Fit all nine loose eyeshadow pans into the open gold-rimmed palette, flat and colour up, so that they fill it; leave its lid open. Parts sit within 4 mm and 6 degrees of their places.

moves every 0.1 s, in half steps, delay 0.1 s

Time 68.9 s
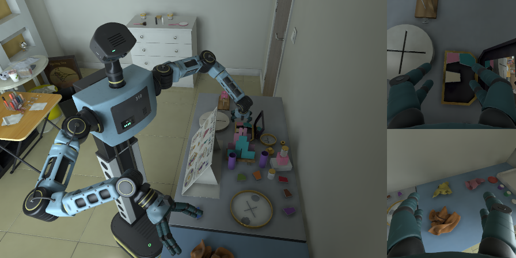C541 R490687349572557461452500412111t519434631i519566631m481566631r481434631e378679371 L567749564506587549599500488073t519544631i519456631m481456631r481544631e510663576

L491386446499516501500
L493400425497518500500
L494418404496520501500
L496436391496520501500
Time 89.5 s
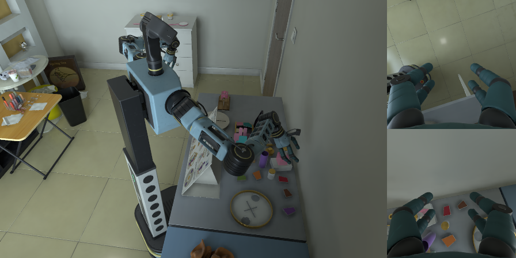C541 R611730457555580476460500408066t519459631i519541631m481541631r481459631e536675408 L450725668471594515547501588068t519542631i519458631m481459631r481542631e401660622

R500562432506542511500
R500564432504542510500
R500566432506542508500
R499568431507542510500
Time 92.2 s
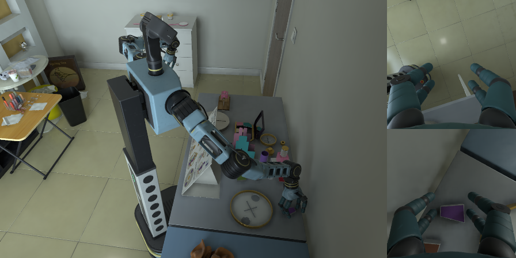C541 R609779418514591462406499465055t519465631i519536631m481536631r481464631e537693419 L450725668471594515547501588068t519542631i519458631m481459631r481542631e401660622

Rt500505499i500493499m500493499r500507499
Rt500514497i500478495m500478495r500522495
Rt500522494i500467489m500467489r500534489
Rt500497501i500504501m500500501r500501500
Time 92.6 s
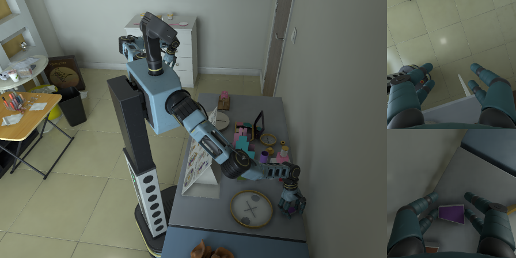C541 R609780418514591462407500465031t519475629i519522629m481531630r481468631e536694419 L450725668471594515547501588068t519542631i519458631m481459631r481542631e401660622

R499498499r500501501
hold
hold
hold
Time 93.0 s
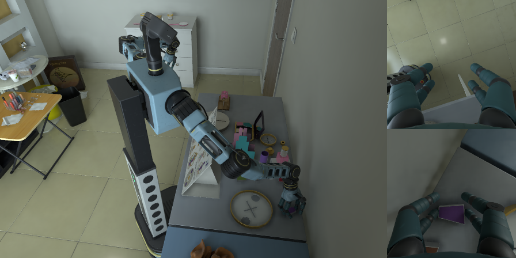C541 R609780418514591462407500464045t519469631i519530631m481533632r481467631e536694419 L450725668471594515547501588068t519542631i519458631m481459631r481542631e401660622

Rr500503500
Rm500498500
R499498499m500497499
R499484501
R497468503r500504499
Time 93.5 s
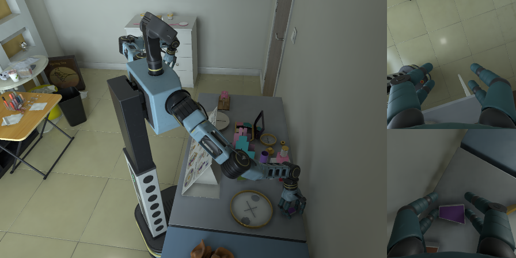C541 R609779418514591462407500465046t519469631i519531631m481533631r481467632e536693419 L450725668471594515547501588068t519542631i519458631m481459631r481542631e401660622

R497446506m500497500
R496428510m500496500
R494414525500492500500
R489410545500482500500
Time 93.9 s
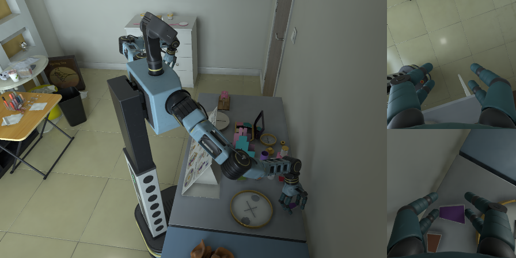C541 R608765421516591462408500462046t519469631i519531631m481533631r481468631e536687413 L450725668471594515547501588068t519542631i519458631m481459631r481542631e401660622

R485422569501472501500r500504499
R482438586500464503500m500495499
R480456596500458503500
R482468598500456500500
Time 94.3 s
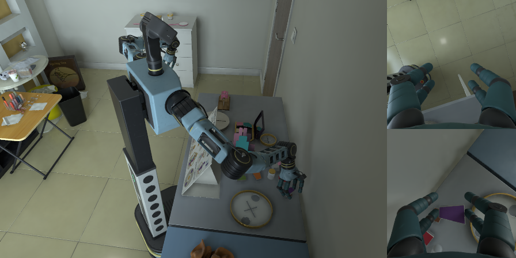C541 R606755435522591466417499445046t519469631i519531631m481533631r481467631e535682410 L450725668471594515547501588068t519542631i519458631m481459631r481542631e401660622

R483478596500456500500m500495499
R482484595501456501500
R482486589501456501500m500495499r500505499
R482486586503456500500r500506500
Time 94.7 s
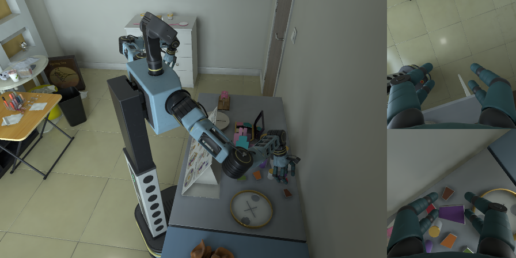C541 R603752452530591473435499424046t519468631i519531631m481532631r481467631e536683412 L450725668471594515547501588068t519542631i519458631m481459631r481542631e401660622

R482486583501456499500m500494500
R482486583501456499500
R482482581500456500500
R480480579501456501500
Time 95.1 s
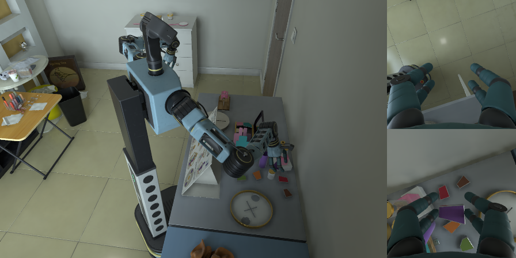C541 R600749468537591482459499409046t519468631i519531631m481532631r481467631e538686415 L450725668471594515547501588068t519542631i519458631m481459631r481542631e401660622

R480478576500456500500m500494499
R480478574500454500500r500507499
R482476572501456499500
R480474571503456500500
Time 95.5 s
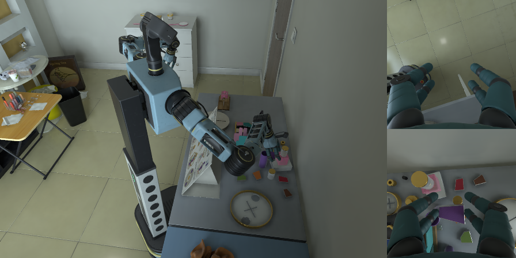C541 R597745482540591493486499401046t519468631i519531631m481532631r481467631e540687418 L450725669471594515547501588068t519542631i519458631m481459631r481542631e401660622

R479472572503456500500
R479470569500456500500
R477468571500456500500m500493499r500508499
R477468568500456500500
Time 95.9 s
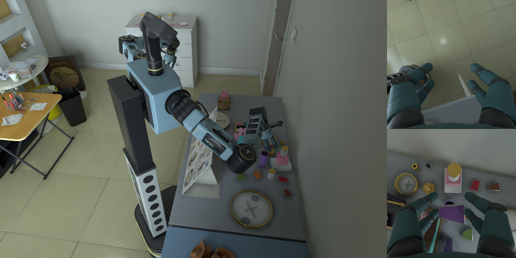C541 R593740496541591505514499401046t519468631i519531631m481532631r481467631e542689422 L450725669471594515547501588068t519542631i519458631m481459631r481542631e401660622

R477466568501456501500
R477464565501456501500
R475462565501456501500m500493498
R475462565500456500500r500508498
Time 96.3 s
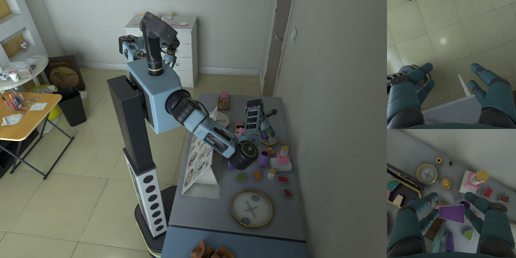C541 R588733510537592517544499410046t519468631i519531631m481532631r481468631e545689427 L450725669471594515547501588068t519542631i519458631m481459631r481542631e401660622

R475460565501456499500
R473460567503456500500
R473460567503456500500m500492499
R472462568501456501500r500508499
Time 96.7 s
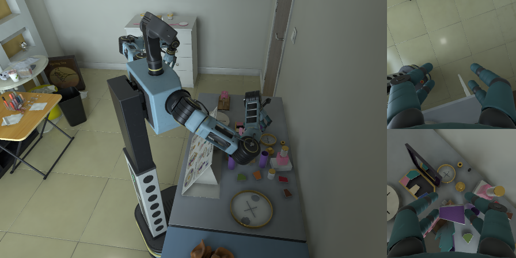C541 R584727522532591526564500423046t519468631i519531631m481533631r481468631e548689434 L450725669471594515547501588068t519542631i519458631m481459631r481542631e401660622

R470466572500456500500
R469472576500456500500
R468484581500456500500m500491499
R468500581501456501500
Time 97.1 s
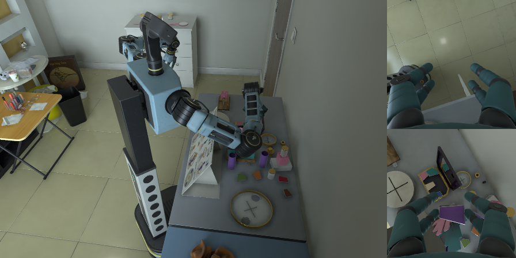C541 R579722536523592533583499444046t519468631i519531631m481533631r481468631e552689445 L450725669471594515547501588068t519542631i519458631m481459631r481542631e401660622

R468524578503456500500
R469546571503456500500
R475570559501456499500
R479590547501458499500
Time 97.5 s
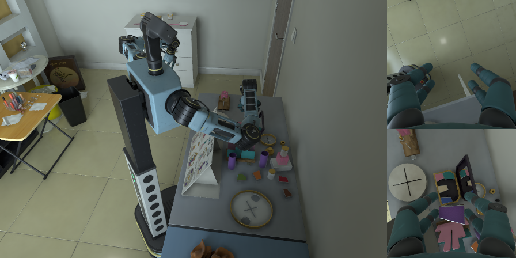C541 R573729550513592538595500469046t519468631i519531631m481532631r481468631e552691455 L450725669471594515547501588068t519542631i519458631m481459631r481542631e401660622

R484606533500462500500m500491499
R487618524501470501500r500509499
R490622518503482500500e473542527
R493624516e469544528
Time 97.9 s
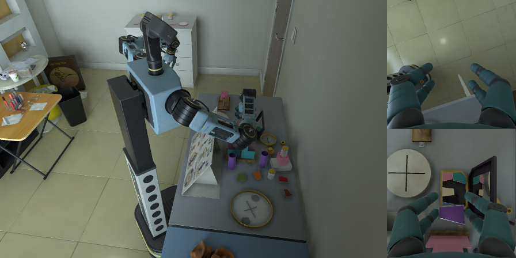C541 R570749556504592540599500489046t519468631i519531631m481532631r481468631e548697460 L450725669471594515547501588068t519542631i519458631m481459631r481542631e401660622

R493614513m500490499
R494602511
R494582508
R496564504
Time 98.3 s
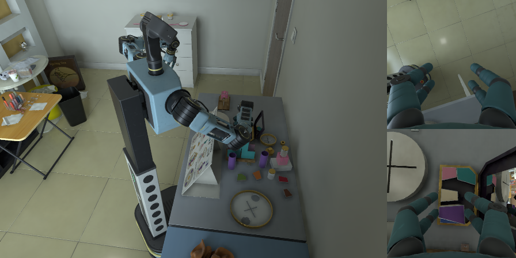C541 R569768559504591541600500490046t519468631i519531631m481532631r481468631e543703465 L450725669471594515547501588068t519542631i519458631m481459631r481542631e401660622

R497538500
Rr500510499
R500504497
hold
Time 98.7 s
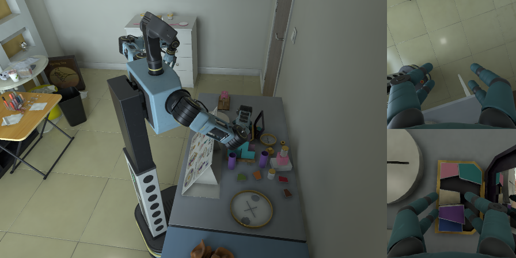C541 R569773560504591541599500489046t519468631i519531631m481532631r481468631e542704467 L450725669471594515547501588068t519542631i519458631m481459631r481542631e401660622

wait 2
R503500497499500499500
R506502494
R506504494
R504508496r500511498
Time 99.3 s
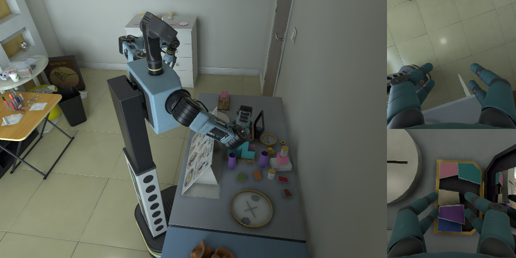C541 R570774559505591540599499490046t519468631i519531631m481532631r481468631e542704467 L450725669471594515547501588068t519542631i519458631m481459631r481542631e401660622

R500514497
R497518497
R494514497
R492506497
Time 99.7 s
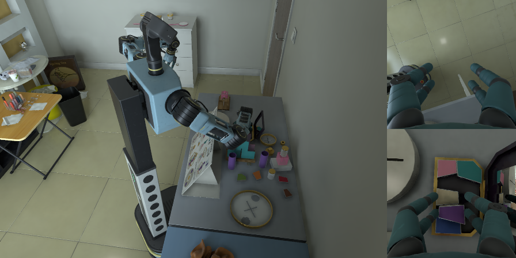C541 R570777559505592540599499489046t519468631i519531631m481532631r481468631e541705468 L450725669471594515547501588068t519542631i519458631m481459631r481542631e401660622

R490500499m500489498
R487498499
hold
hold
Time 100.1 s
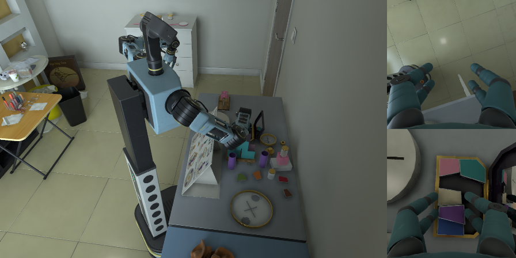C541 R568777560505591540599499489046t519468631i519531631m481532631r481468631e541705468 L450725669471594515547501588068t519542631i519458631m481459631r481542631e401660622

hold
hold
Rt500491500i500509500m500499499r500501499
Rm500500499r500500499
Rm500502499r500498499
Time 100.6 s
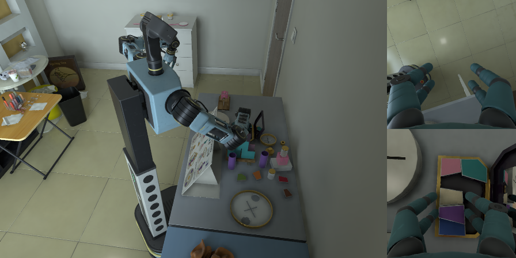C541 R568777560505591540599499489058t519462631i519537631m481533631r481467631e541705468 L450725669471594515547501588068t519542631i519458631m481459631r481542631e401660622

Rm500502500r500498499
Rm500503500r500497500
Rm500505500r500495500
Rm500505500r500495501
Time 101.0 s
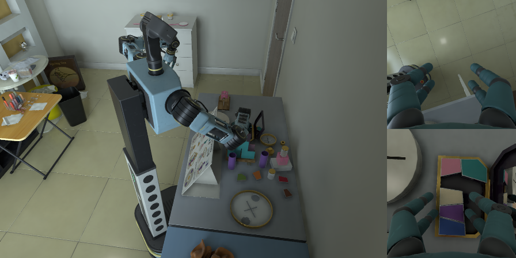C541 R568777560505591540599499489064t519460631i519540631m481537631r481463630e541705468 L450725669471594515547501588068t519542631i519458631m481459631r481542631e401660622

Rm500504500
hold
hold
Rr500499500
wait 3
R500488497
R503468497
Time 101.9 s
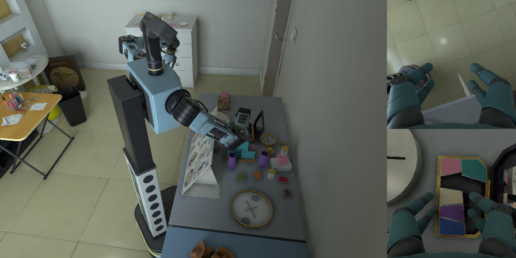C541 R568777560505592540599499489064t519460631i519540631m481540631r481460631e541705468 L450725669471594515547501588068t519542631i519458631m481459631r481542631e401660622

R504444496
R506422494
R510406490
R513390487500498500500
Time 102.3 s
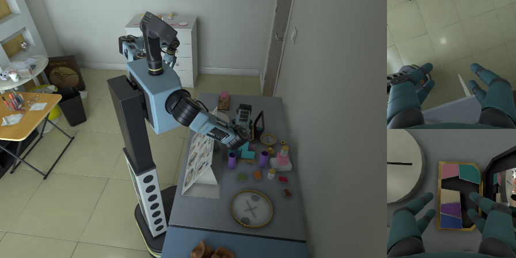C541 R569766559505591540599499489064t519460631i519540631m481540631r481460631e545702464 L450725669471594515547501588068t519542631i519458631m481459631r481542631e401660622

R518386476e525468472
R528388460
R540398441
R548414424503500500500
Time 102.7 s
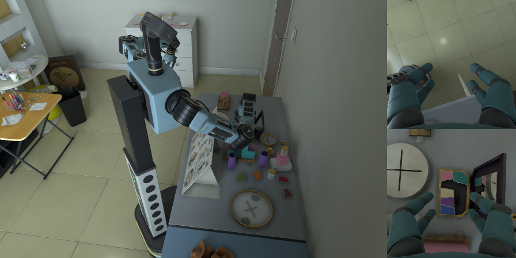C541 R573746554505591540599499490064t519460631i519540631m481540631r481460631e550695457 L450725669471595515547501588068t519542631i519458631m481459631r481542631e401660622

R554430409
R558444400504502501500
R558454394504502501500
R556462390506500500500
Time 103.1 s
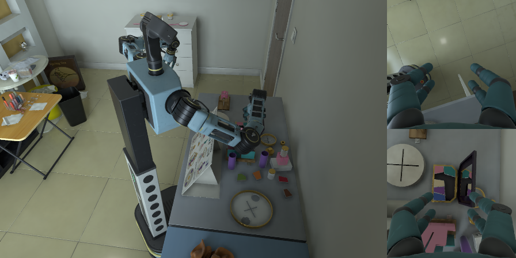C541 R583734538505590542599499489064t519460631i519540631m481540631r481460631e551689442 L450725669471595515547501588068t519542631i519458631m481459631r481542631e401660622

R549468385506500500500
R539474381506500500500
R524482377506502500500
R510488374506502500500
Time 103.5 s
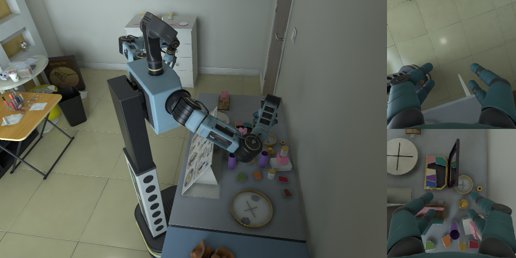C541 R592728515506589546599499489064t519460631i519540631m481540631r481460631e547683426 L450725669471595515547501588068t519542631i519458631m481459631r481542631e401660622

R491496373506502500500
R474504376506500500500
R459516383507500501500
R449532390507500501500
